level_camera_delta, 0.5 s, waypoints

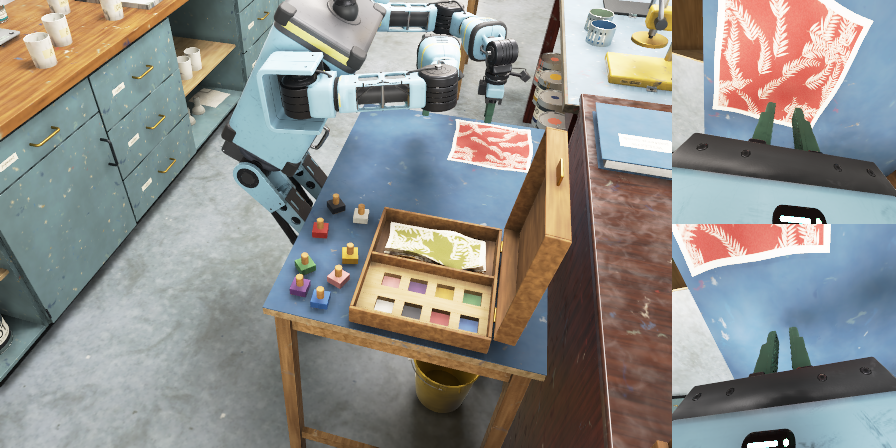R 284 882 1503, 0 100 0, -18 0 -98, 16. L 471 882 1463, 0 100 1, -19 1 -98, 25. Base. Camera 996, 0 67 74, 100 0 0

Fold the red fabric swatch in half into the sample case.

R624565499500510500534 L618566481499509501526 B500500500
